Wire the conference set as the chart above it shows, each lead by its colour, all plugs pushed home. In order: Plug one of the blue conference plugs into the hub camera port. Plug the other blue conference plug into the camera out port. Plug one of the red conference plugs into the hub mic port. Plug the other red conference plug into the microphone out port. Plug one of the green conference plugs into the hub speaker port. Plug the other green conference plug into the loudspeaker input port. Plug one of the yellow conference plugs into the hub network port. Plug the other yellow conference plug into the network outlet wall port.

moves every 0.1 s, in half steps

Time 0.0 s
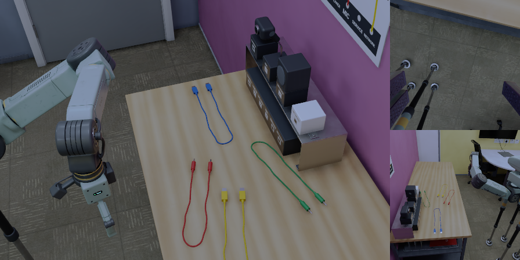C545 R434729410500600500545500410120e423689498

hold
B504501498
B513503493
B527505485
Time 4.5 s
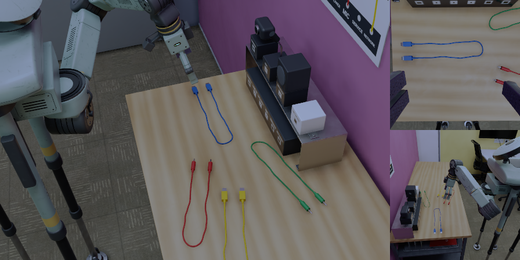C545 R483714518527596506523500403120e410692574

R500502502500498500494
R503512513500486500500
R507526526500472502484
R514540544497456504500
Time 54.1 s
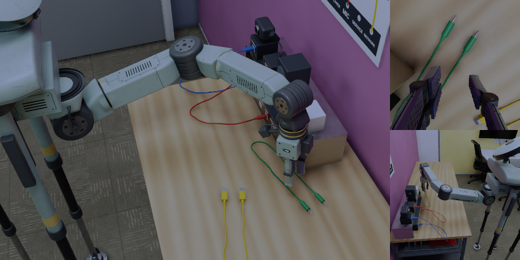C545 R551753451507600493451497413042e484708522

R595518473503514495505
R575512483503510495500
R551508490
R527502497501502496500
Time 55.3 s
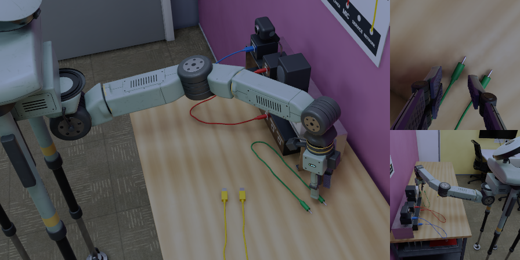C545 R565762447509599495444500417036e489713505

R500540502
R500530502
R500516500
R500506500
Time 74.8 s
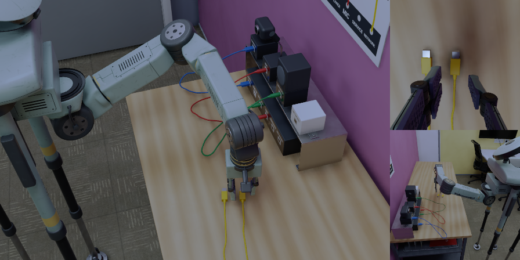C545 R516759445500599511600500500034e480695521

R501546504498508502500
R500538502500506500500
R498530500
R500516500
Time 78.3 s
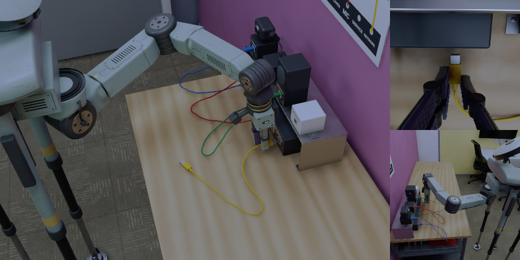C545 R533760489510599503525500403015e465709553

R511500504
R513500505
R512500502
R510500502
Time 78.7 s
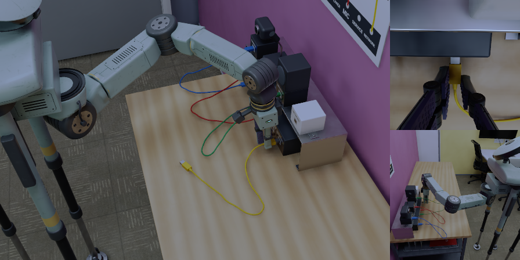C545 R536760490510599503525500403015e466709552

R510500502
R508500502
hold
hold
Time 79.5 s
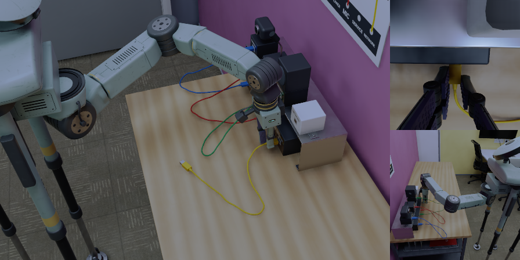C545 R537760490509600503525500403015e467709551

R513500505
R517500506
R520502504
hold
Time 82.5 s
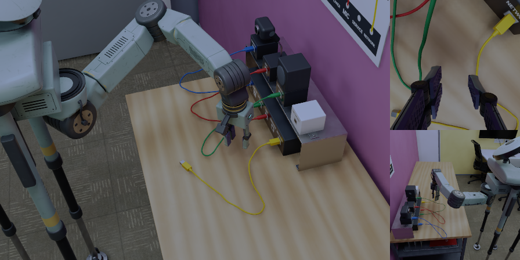C545 R512752483505599510589500455037e460696553

R408508473500404502504e491494506
R408508473498404502500e493500507
R408510473498402502503e491498506
R415508475500412502500e491492504
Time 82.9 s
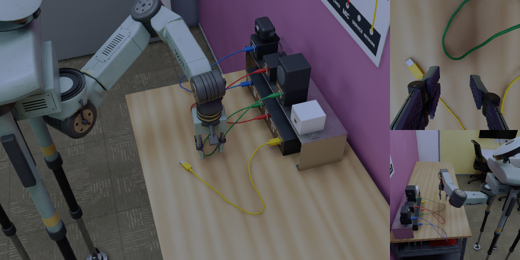C545 R494754478499599510598499521043e457693554

R425506477500422502500e501514506
R446504483500442502500e501512506
R464504488500460502500e497502504
R481502494500482502500e496494501
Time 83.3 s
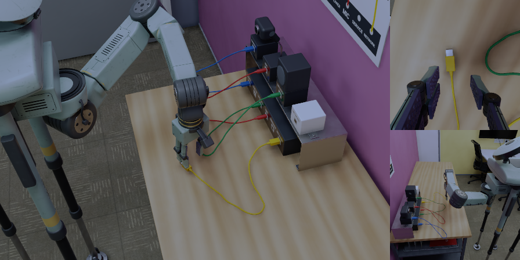C545 R481755474494599509580500560043e456694555

R494500499500494500500e500500502
R500500500e500500500
hold
hold
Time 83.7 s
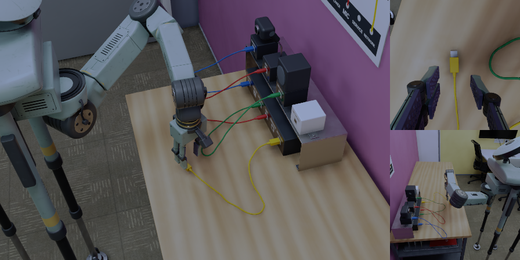C545 R481755474494599509578499563043e456694555

R500516500500498502492
R498534502500496502487
R498546502
R498546500
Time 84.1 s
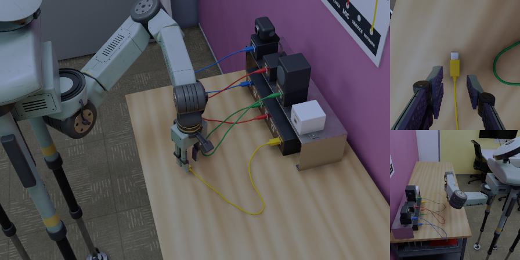C545 R480761474493599508577500564031e457696555

R498540500
R500530500
R500514500
R500506500
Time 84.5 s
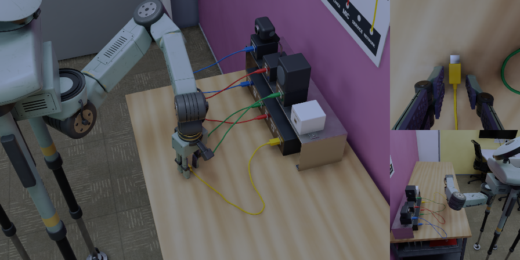C545 R480767474493599508577500564030e458698555

R500502500498500500470
hold
R500502500
hold
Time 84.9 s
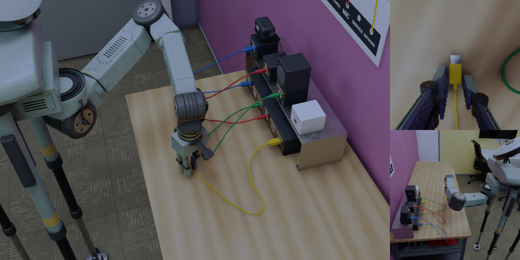C545 R480767474493599507577501564017e458699556

hold
hold
hold
hold
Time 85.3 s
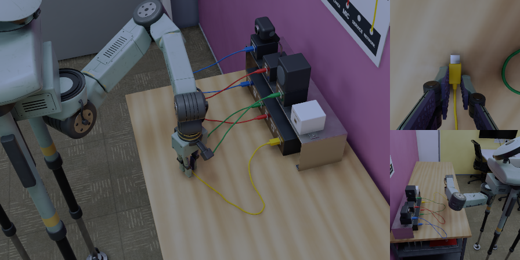C545 R480767474493599507577501564015e458699556

R500482500
R504462501500504498500
R520444502500522500500
R538436504502544500500
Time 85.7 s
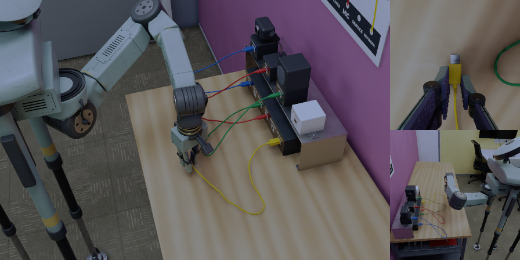C545 R482760475494600508581500559015e457697556

R558438506502566500500
R570442506502582500500
R574450507500588500500
R576450507500592500500
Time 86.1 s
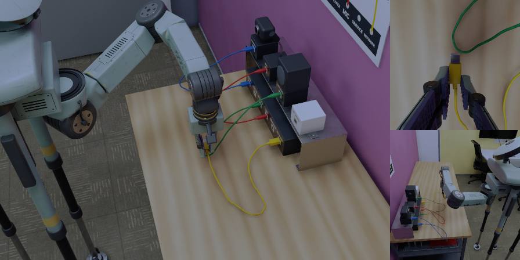C545 R495748476498599510600501510015e461698552

R576450507500590498500e512488482
R578448506500590498500e510480480
R574450507500588498500
R576450507500590498500e518502481
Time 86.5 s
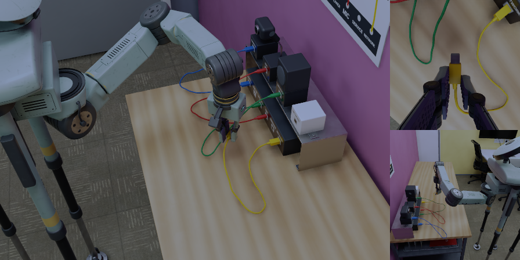C545 R510737477505600509586501449015e465697548

R576450507500592498500e511482478
R576452505500590498500e511482476
R578472508500576498500
R581494512500560498500
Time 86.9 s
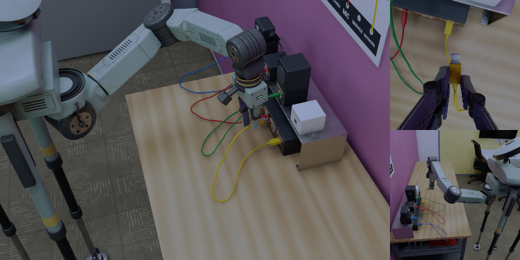C545 R526728478509600504540500409015e468696543

R573520515500536498500
R558534514
R543528511
R531514506
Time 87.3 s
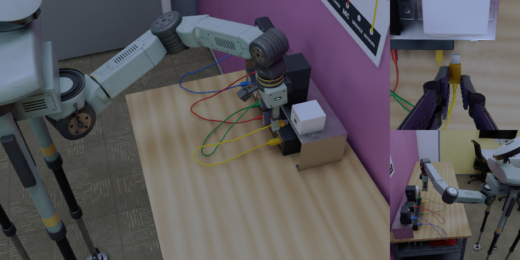C545 R539733481510600503525500403015e472700540

R518504504
hold
hold
R500500500
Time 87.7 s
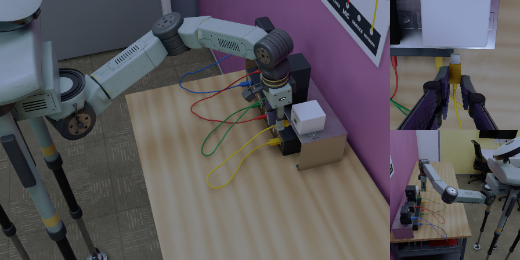C545 R541734481510599503525500403015e473700539

hold
hold
R506500501
R511500504
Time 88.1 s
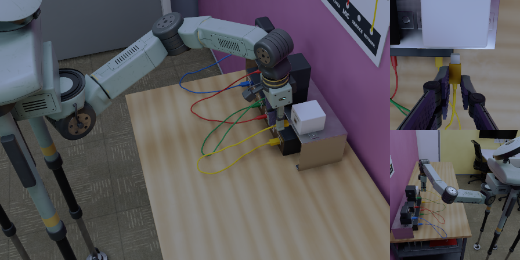C545 R542734482510599503526500403015e473700539

R513502505
R511500504
R512500502
R512500502
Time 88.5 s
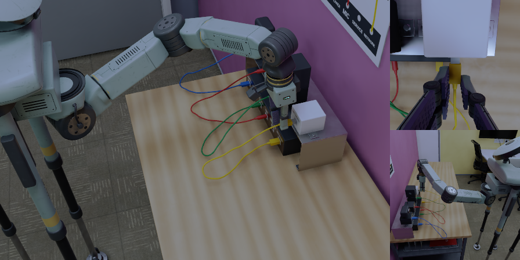C545 R544734482510599503526500403015e474700538

R508500502
hold
hold
hold
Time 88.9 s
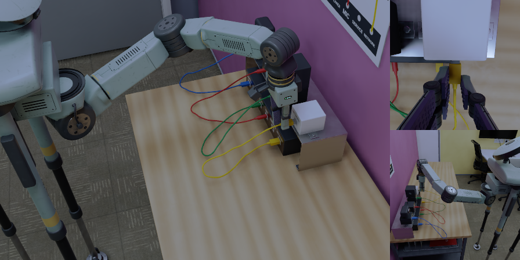C545 R545734482510600503526500403015e474700537

R507500504
R511500504
R514500503
R514500503
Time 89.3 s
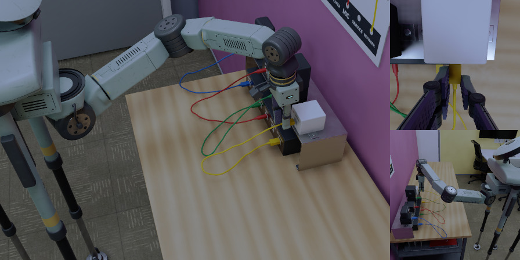C545 R545734483509600503525500403015e474700537

R516500503
R517500506
R513500505
hold
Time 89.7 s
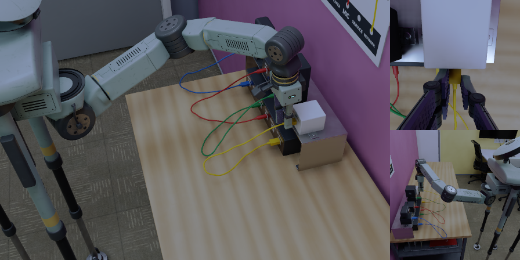C545 R547734483509600502525500403015e475700536

hold
R504500501
R498500500
hold
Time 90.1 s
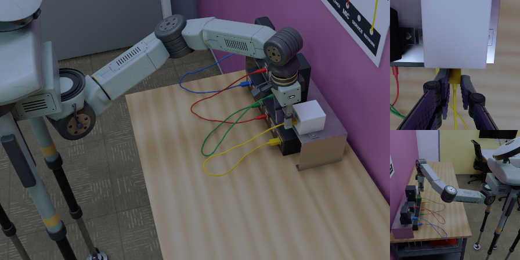C545 R547734483510599503526500403015e475700537

R498500500
hold
hold
R498500500500500500516
hold
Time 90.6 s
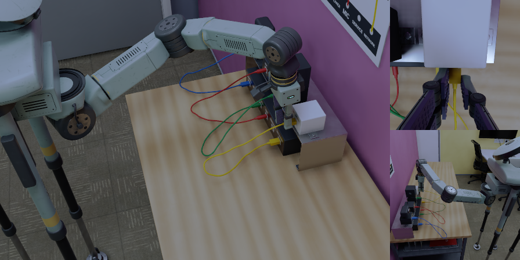C545 R546734483510599503526500403018e474700537

hold
hold
hold
hold
R498488500
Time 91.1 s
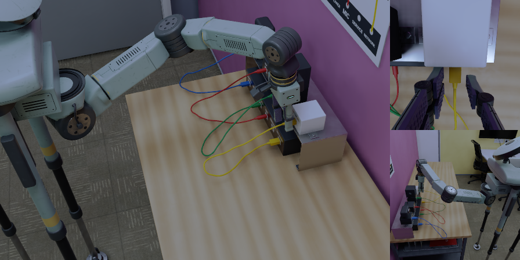C545 R546734483510599503526500403031e474700537

R492470498
R475452501500500498510
R451440510
R422446523501502494529
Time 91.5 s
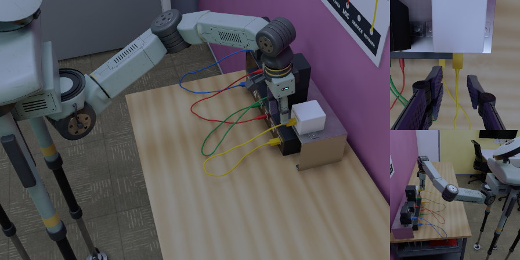C545 R541725483511599503525500403038e471696539

R399460535504500493500
R386474540504500493535
R379478543502500492500
R381478543502502492537
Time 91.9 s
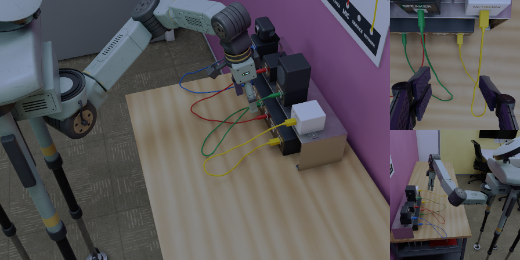C545 R519718491519598505525500403072e456693554

R383480542504500493500e399480563
R388482538504500493534e397476553
R399482535503500495500e412490543
R421486529501500496522e436504532
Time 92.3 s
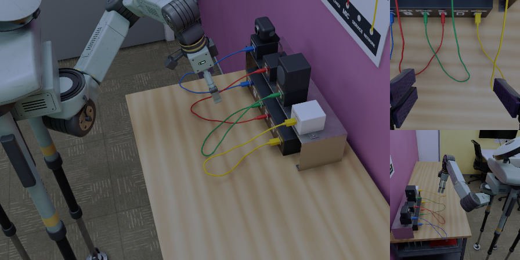C545 R496714499526596507525500403107e437690566

R443490521e454508523
R465494513500500500500
hold
hold
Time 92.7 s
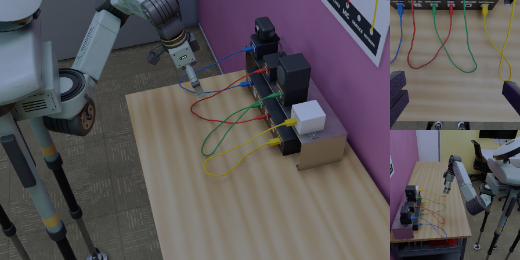C545 R488713502528596507525500403120e430691569

hold
R500500500
hold
hold
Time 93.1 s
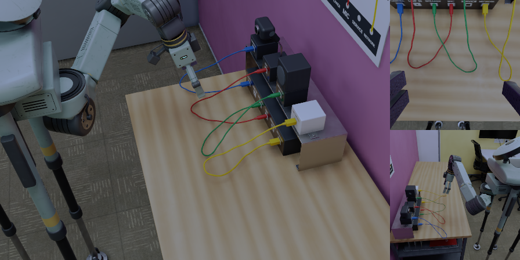C545 R488713502527596507525500403120e430691569

hold
hold
hold
hold
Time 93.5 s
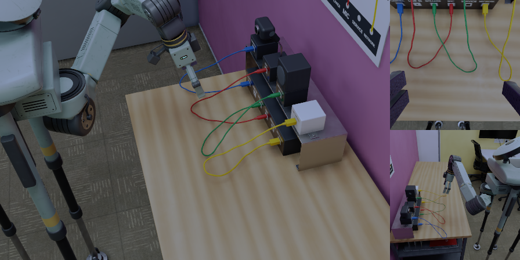C545 R488713502527596507525500403120e430691569

done
